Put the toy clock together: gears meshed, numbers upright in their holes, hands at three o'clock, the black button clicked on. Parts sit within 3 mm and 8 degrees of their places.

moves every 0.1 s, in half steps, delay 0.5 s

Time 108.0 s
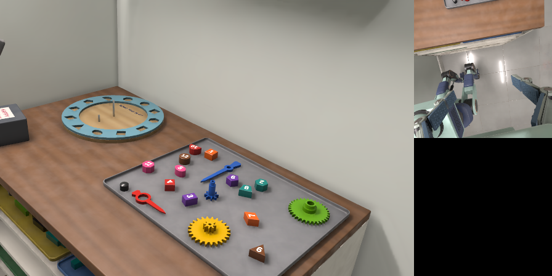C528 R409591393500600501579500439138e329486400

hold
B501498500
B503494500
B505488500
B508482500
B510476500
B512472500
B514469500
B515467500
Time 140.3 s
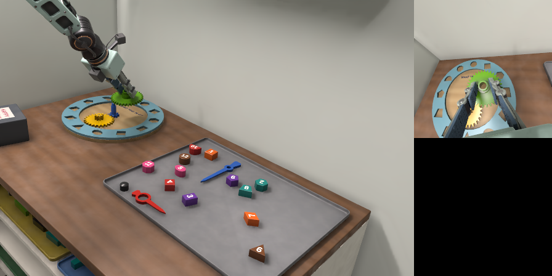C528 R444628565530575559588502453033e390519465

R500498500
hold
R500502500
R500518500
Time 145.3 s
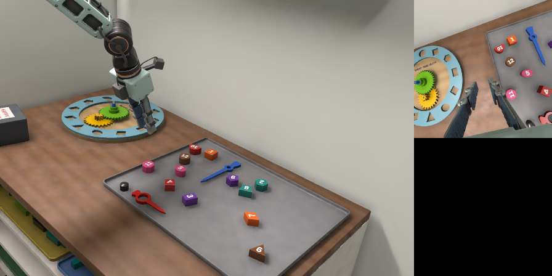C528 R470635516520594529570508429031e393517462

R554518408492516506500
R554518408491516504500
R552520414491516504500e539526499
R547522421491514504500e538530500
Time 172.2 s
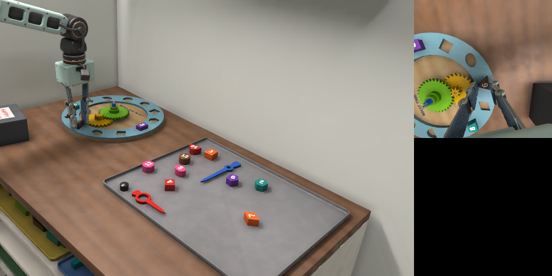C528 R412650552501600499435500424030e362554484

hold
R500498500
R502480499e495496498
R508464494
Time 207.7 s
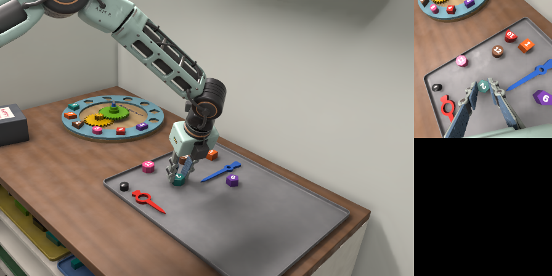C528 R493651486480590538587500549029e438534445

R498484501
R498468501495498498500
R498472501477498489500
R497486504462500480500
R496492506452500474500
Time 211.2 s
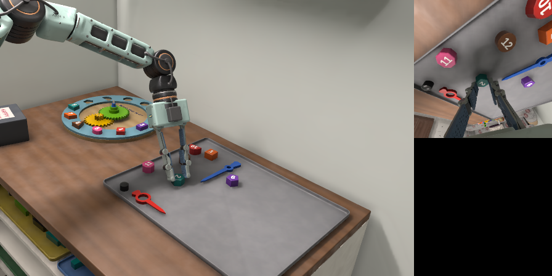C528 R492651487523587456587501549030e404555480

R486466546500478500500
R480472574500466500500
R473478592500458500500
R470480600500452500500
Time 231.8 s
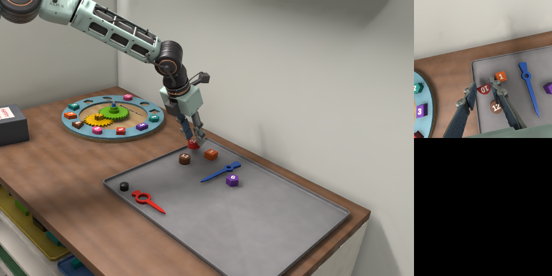C528 R501644527526590534580500440036e403546485

R457500436501436502500
R456504435500434500500
R457510436498436501500
R460514439499440503500e516522482
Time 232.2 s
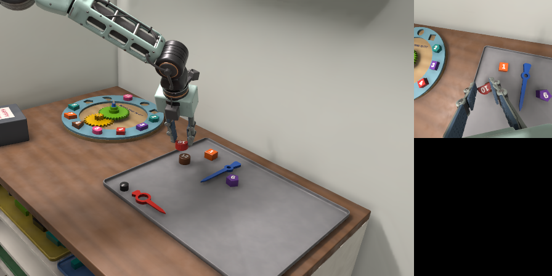C528 R492639514508590542598500481036e407539474

R463520445499446503500
R473528457501458502500
R483528473500472500500
R492518488
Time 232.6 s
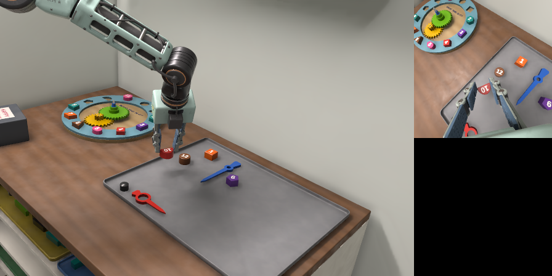C528 R482639500488590541596499530036e411539464

R496506495498496501500
hold
hold
R501514502
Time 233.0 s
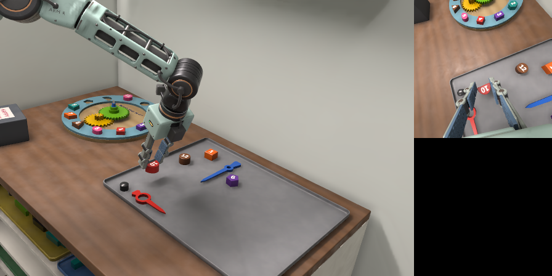C528 R475643488472590533576500565036e414543461

R501526502
R500524500
R502514499
R502506499501502497500
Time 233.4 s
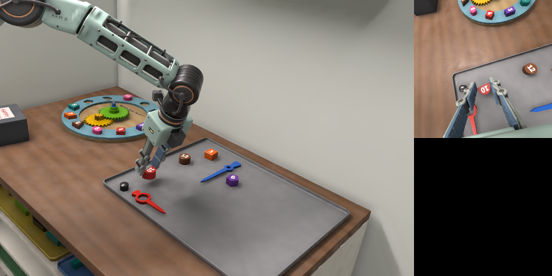C528 R473646486470590531572500569036e415545461

R500502500
R498500501500500500500
hold
hold
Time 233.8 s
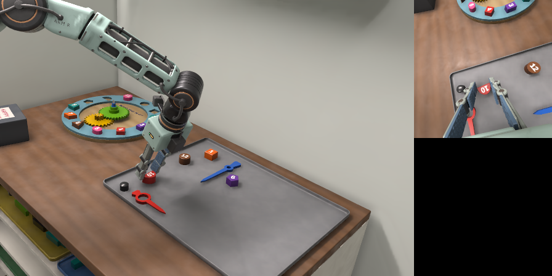C528 R473650486470590531572500569036e416547461

R500500500500500500510
R500500500500500500508
hold
hold
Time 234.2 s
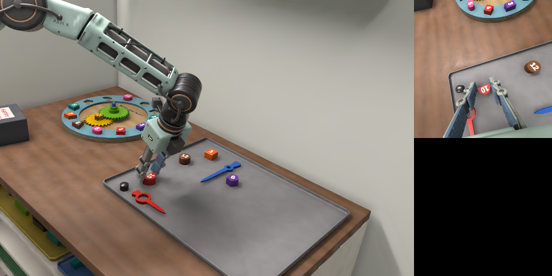C528 R474650486471590532573500569036e416547461

hold
hold
R500486500497500499500
R500472500494500496500
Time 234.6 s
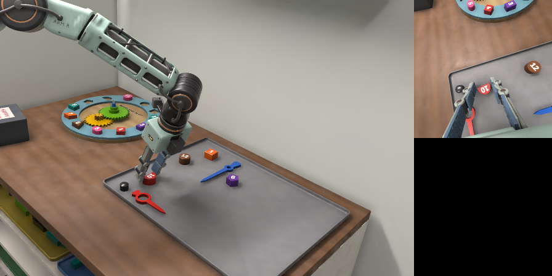C528 R474650486471590532573500569045e416547461

R500472500483500484500
R498482501472500473500
R497488504464498466500e431436579
R499492503459498464500e423450590
R499496503458500462500e420466593
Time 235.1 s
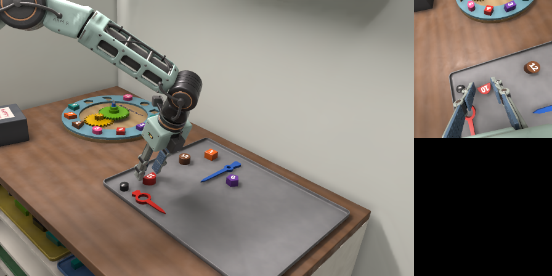C528 R474648486471591530573500569044e415546461

R499498503458500462500
R498500501461500465500
R499502503465498468500
R501504502473498475500
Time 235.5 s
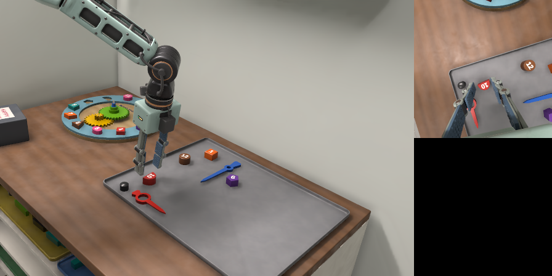C528 R473645486491599510572499569044e405533472

R501504502478500482500
hold
R498502501
hold
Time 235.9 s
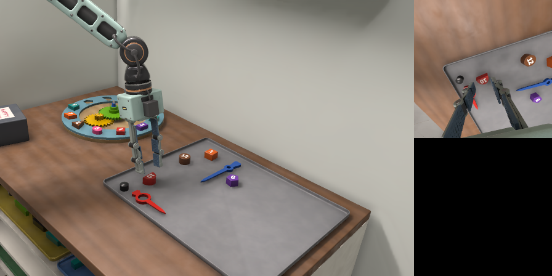C528 R473645487521595479572500569044e384530495

hold
hold
hold
R500510500499500498500
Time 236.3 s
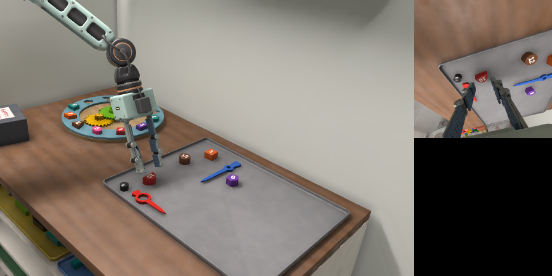C528 R473645487529591470572500569044e379534501

R500518500
R498524501
R500524500
R500518500
R500508500
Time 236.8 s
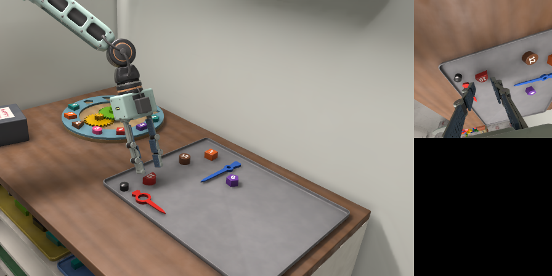C528 R473645487529591470572500569044e379534501

hold
R500502500500500500460
R500502500500500500460
R500500500500500500460
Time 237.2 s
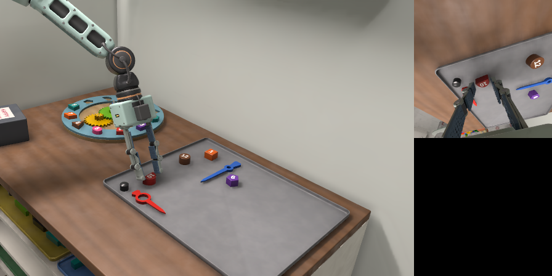C528 R473650487529590469572500569044e380536503

R500500500500500500490
R500500500500500500490
R500500500500500500490
hold
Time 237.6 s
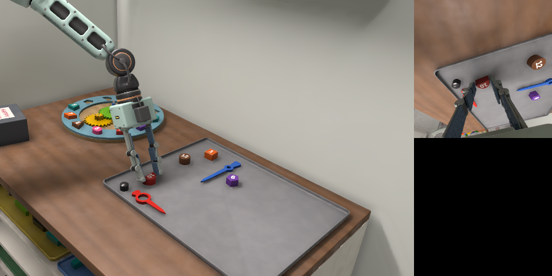C528 R473651487529590469572500569038e380537503

hold
hold
hold
R497482508500496500500e487490502
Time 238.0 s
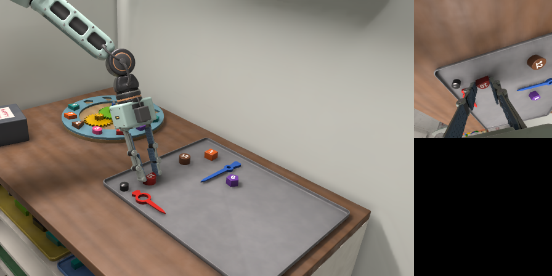C528 R473651487529590469572500569036e380537503

R492464519500492500500e477478502
R478456543500484500500e464468504
R471458569500476500500e454466506
R462462589498470501500e449470509
R458466595498466501500e451472508
R458470597500466500500e452474505
R458472599500464500500e457476503
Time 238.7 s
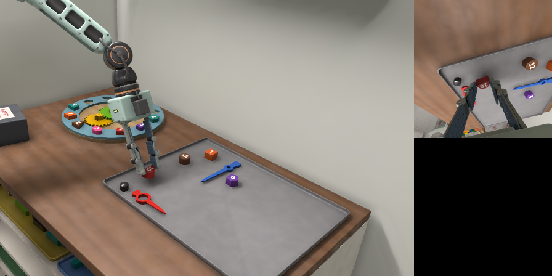C528 R471646490531591471569500573036e378535503

R459476601501464502500e463480502
R459478601501464502500
R457478602500464500500
R457480602500464500500
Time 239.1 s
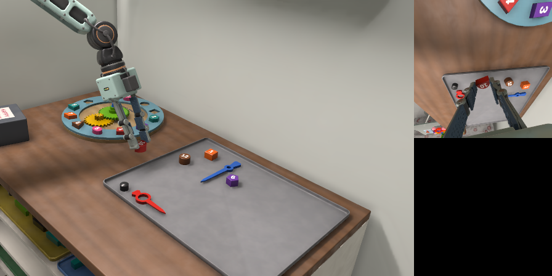C528 R463638509537590479550500587036e367528504

R457484602502464499500
R457486602502462499500e482500504
R458486604500462500500e486506507
R458490604501464502500e494508507
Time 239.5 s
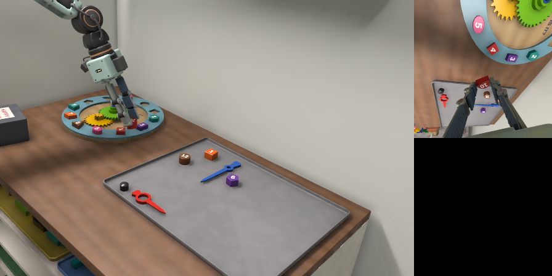C528 R453633531541591489524501597036e358523505

R458494604501464502500e500512509
R458498604500462500500e503516512
R458502604502462499500e504522514
R459506601503464501500e508528516
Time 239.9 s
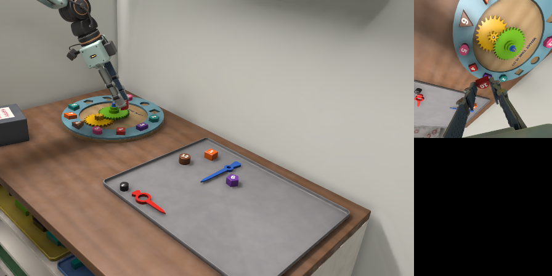C528 R443629554543590501496501600036e353522505

R461514600503464501500
R463524599502464499500
R467540589502468499500
R472550573502474499500
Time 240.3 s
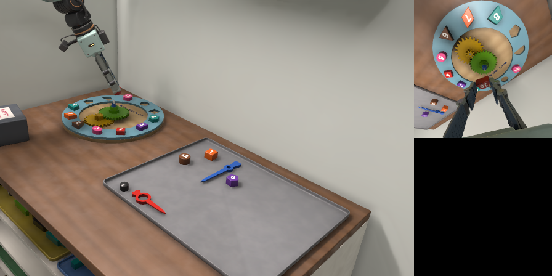C528 R432628580540591514465501594036e353527509

R483554548503482501500
R493548523503490501500
R498528505
hold
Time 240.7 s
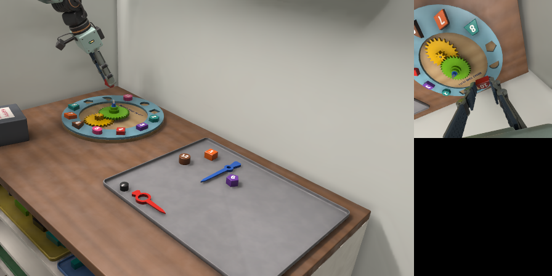C528 R424632599535591523444501583036e355534513

hold
hold
R500514500
R500526500
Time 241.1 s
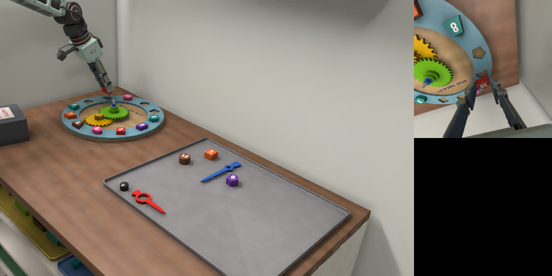C528 R421642608532591528435500576036e358545517

R500526500
R500518500
R500514500
R500514500
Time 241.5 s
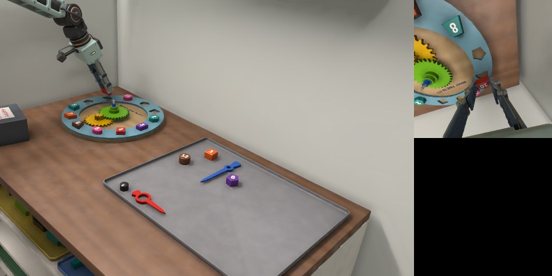C528 R421644608532591528435500576036e358546517

hold
hold
hold
R500500500499500498510
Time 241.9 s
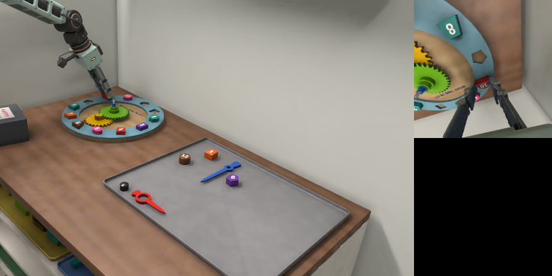C528 R421648608532590528435500576036e359548518

R500500500499500498508
hold
hold
R502490499
R503472496
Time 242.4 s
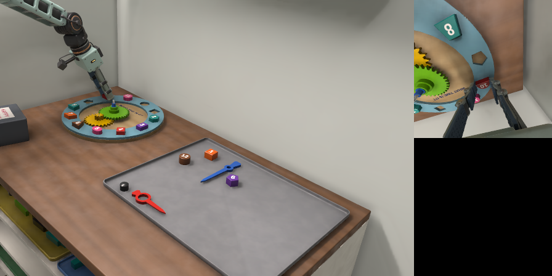C528 R421649608532590528435500576036e359549518

R516462482499506503500
R539466455499512503500
R560476434498516501500e513464481
R570482423498520501500e517468479
